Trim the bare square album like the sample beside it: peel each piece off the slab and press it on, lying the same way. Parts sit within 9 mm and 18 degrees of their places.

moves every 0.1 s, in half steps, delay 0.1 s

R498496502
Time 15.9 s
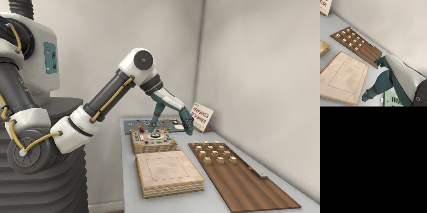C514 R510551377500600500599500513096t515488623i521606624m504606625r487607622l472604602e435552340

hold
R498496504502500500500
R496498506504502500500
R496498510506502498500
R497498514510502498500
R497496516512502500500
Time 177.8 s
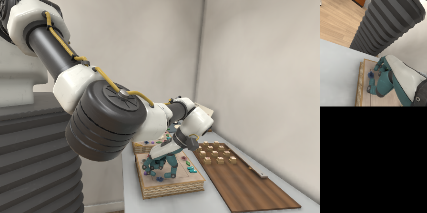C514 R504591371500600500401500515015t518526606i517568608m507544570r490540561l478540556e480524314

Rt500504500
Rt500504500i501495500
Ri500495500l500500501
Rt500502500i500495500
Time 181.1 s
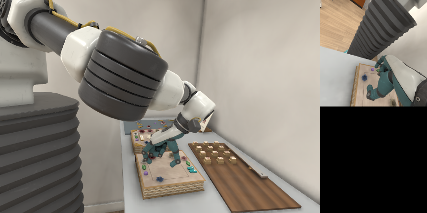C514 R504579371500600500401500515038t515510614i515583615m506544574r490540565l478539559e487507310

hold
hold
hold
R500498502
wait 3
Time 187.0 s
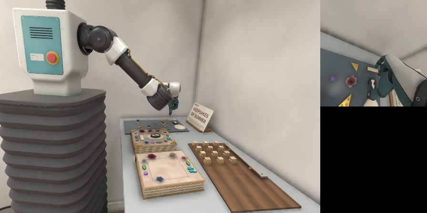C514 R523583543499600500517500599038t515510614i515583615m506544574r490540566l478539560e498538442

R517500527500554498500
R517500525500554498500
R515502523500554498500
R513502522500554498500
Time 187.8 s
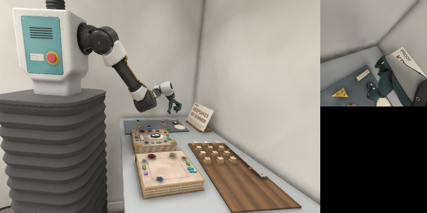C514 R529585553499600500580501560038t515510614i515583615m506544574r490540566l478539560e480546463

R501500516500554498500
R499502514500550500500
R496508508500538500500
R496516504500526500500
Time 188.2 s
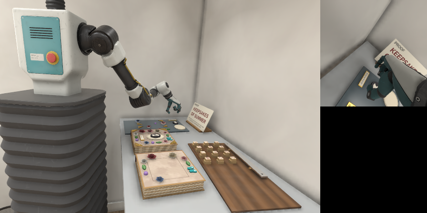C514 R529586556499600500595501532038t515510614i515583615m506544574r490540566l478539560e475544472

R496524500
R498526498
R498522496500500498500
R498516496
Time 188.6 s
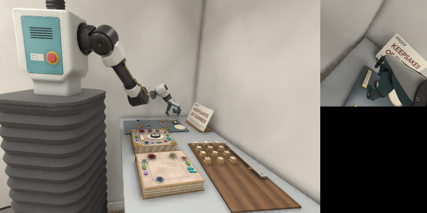C514 R529591556499600500597501524038t515510614i515583615m506544574r490540566l478539560e472543476

hold
R498500498
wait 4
R498494498
hold
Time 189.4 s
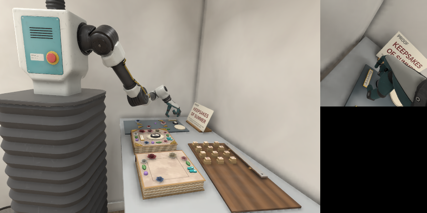C514 R529593556500600500597500524038t515510614i515583615m506544574r490540566l478539560e471543476

hold
hold
R498506498500498500500
R498518498500496500500
R496526498
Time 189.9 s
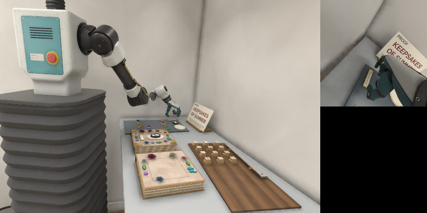C514 R529593556500600500597500525038t515510614i515583615m506544574r490540566l478539560e471543476

R498526496
R498518498
R498512498t501503495i501496494
R498506498t500503500i500497500l501500499
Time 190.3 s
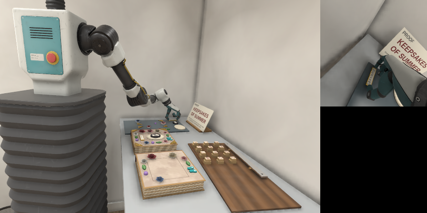C514 R529599556500600500597500526038t515510614i515583615m506544574r490540566l478539560e470544476

R498504498t501506500i500496500m500500498r500500498l501500498
Rt500506500i500494499m500500497
Rt501508498i501494498m500500497r500500497l500500498
Rt501508497i501493497m500500497l500501498
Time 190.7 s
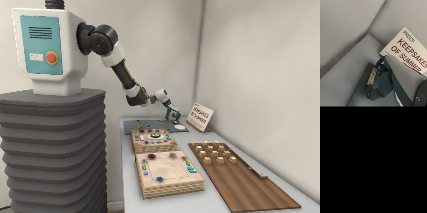C514 R529600556500600500597500526036t515512613i515581613m506544572r490540565l479539558e470543477

Rt501509498i501492498r500501498
Rt501510498m500500498r500501498l500501498
Rt501511498i501491498m500500498r500501498
Ri501490498m500500498r500501498l500500498
R500500498t501512498i501489498m500500498r500501498l500500498
R500494498t501513498i501488498m500500498r499501498
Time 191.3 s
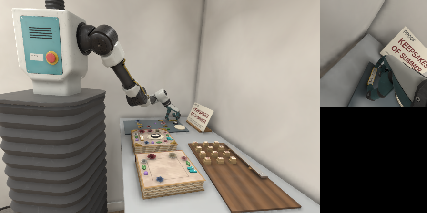C514 R529600556500600500596500526036t515512611i515581612m506544568r490542560l478540554e470543477

R500488498t501514498i502487498m500500498r499501498l500501498
R498484498i502486497m500500498r500501498
R496472498t501515497m500501498r500500498
R496456496t501516497i502485496m500501498r500500498l500501499
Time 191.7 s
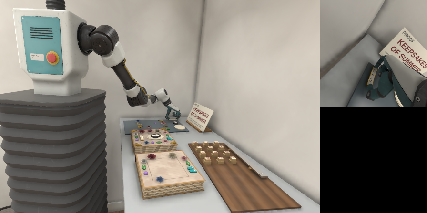C514 R529598556500600500597500526036t515512612i515581612m506544566r490543558l478541553e470544476

R498444496500496500500
R498444494500490500500t501517497i502483496m500500499l500500499
R496448490500478500500
R493452486500464500500
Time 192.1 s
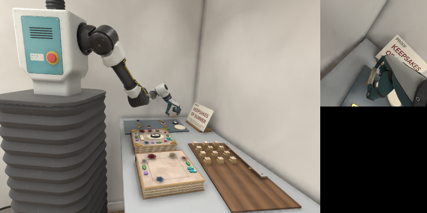C514 R529588555500600500595500531036t515512612i515581612m506545564r490542557l478542552e472544474

R489460480500454500500
R487466476500450500500
R481474475500448500500
R477482475500446500500t501518496i503483495m500500499r500501499
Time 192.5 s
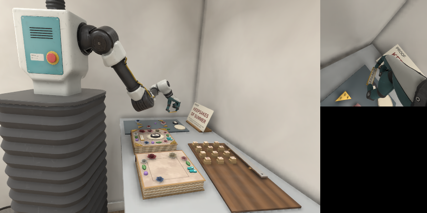C514 R527581551500600500578500563036t515512612i515581613m506545564r490542557l478541551e481546460

R473488475500446500500
R469492473500446500500
R467492473502448502500
R463492471500448502500
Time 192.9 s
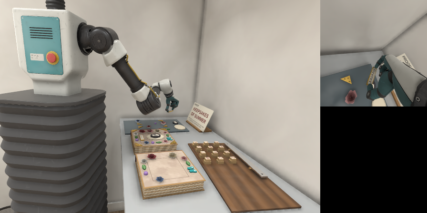C514 R521580546501600500549500587036t515512612i516581613m506545563r490543556l478541551e490545447

R461492470500448502500
R457492470500448502500
R455492470500448500500
R453492468500446500500
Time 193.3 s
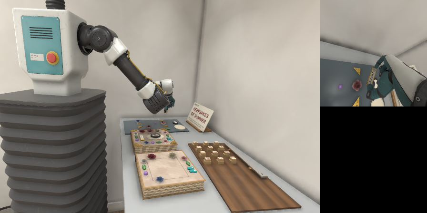C514 R513579540501600500514500599036t515512612i516581613m506545563r490543556l478541551e498538437

R451494466500448502500
R451494466500448502500
R449492464500448502500
R446492462500446500500
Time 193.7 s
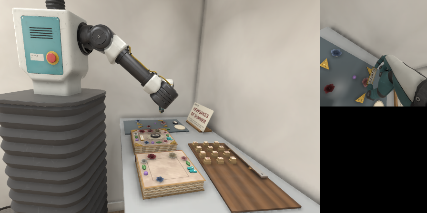C514 R504578534500600500481500598036t515512612i516581613m506545563r490543556l478541551e505532431

R444492460500446500500
R444494460500446502500
R444494458498448502500
R446494458500450500500
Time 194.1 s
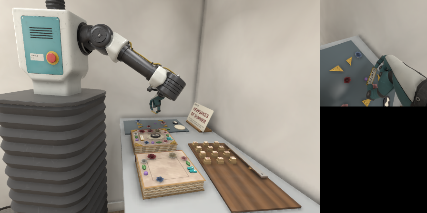C514 R493577525500600501446499584036t515512612i516581613m506545563r490543556l478541551e511522427

R455492464500458500500
R469494473500470500500
R481496485498482502500
R490498494
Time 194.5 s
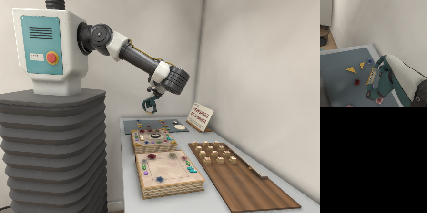C514 R485576519500600501426500567036t515512612i516581613m506545563r490543556l478541551e515515426

hold
R498498500500500500500
hold
hold
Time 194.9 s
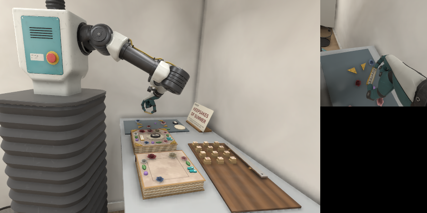C514 R485576518499600500424499566036t515512612i516581613m506545563r490543556l478541551e515515426

hold
hold
R498498504
R498500504
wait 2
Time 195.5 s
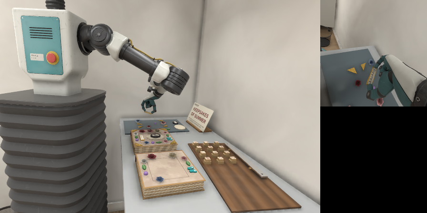C514 R485577518499600500425499566036t515512612i516581613m506545563r490543556l478541551e514516426

hold
B499500498
B497500490
B493500479
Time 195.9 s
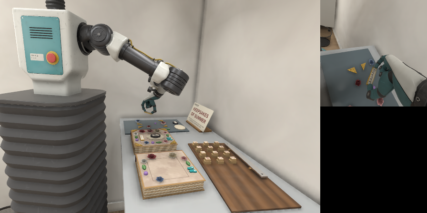C514 R485577518499600500425499566036t515512612i516581613m506545563r490543556l478541551e514516426

B489500466
B486500456
B483500446
R496496498 B480500437
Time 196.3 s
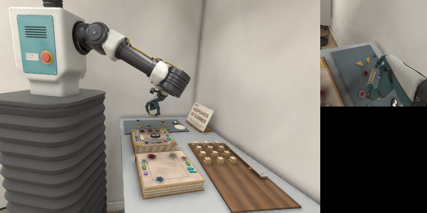C514 R493577504499600500432499573036t515512612i516581613m506545563r490543556l478541551e513516412

B478500430
B476501424
B474501419
B474501417
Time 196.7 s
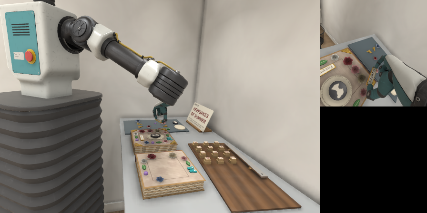C514 R504577473499600500448499586036t515512612i516581613m506545563r490543556l478541551e505516381

B474501417
B474501419
B475501421
B477501425
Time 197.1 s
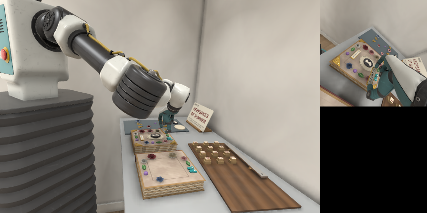C514 R508577435500600501470499595036t515512612i516581613m506545563r490543556l478541551e488516345

B478501431
B480500438
B484500448
B487500458
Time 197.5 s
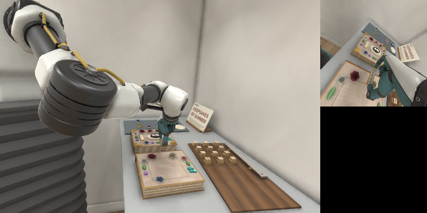C514 R505576405500600501489499599036t515512612i516581613m506545563r490543556l478541551e467516319

R502500506498500500500 B490500468
B494500480
hold
hold
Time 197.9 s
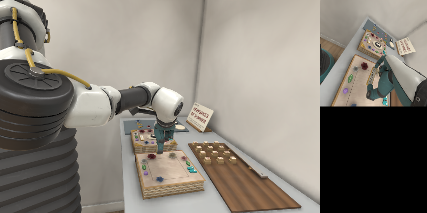C514 R502576392500600501497499600036t515512612i516581613m506545563r490543556l478541551e455517309

hold
hold
hold
hold
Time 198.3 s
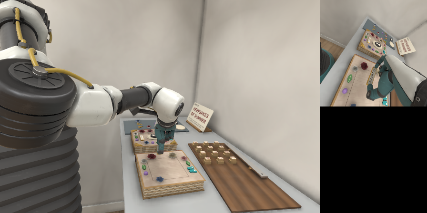C514 R503577393500600500497500600036t515512612i516581613m506545563r490543556l478541551e455517308

R492502494500494500500
R488508488500488500500
R479520477500478500500
R473526469500472500500
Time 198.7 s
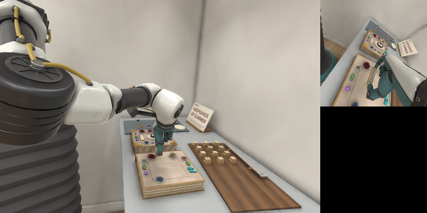C514 R501578391500600500491500600036t515512612i516581613m506545563r490543556l478541551e455515308

R475526469500474500500
R481522479500480500500
R490516490
R494512500
